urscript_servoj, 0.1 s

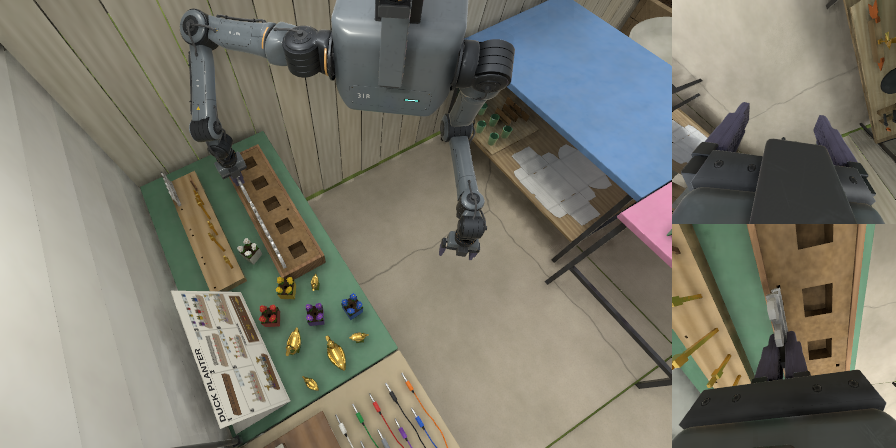R joints 85 106 -126 115 -52 -15 53, 185 -531 953, -1 0 -100, -65 76 0, 11. L joints -21 -4 13 108 -9 -86 -5, 300 300 839, 0 0 -100, 0 -100 0, 94. Torso joints 585. Base. Camera 891 49 2117, -44 -14 -89, -19 98 -6
servoj([1.4915, 1.8568, -2.2011, 2.0101, -0.9131, -0.2582, 0.9231]) # right
rq_move(225) # right
servoj([-0.3612, -0.0773, 0.2236, 1.8805, -0.1523, -1.5092, -0.0840]) # left
rq_move(0) # left
set_torso([0.585])
set_base([0.000, 0.000, 0.0000])

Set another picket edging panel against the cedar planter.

servoj([1.4362, 1.8420, -2.1738, 2.0075, -0.8825, -0.2527, 0.9283]) # right
rq_move(255) # right
servoj([-0.3614, -0.0781, 0.2246, 1.8824, -0.1527, -1.5108, -0.0848]) # left
set_torso([0.584])
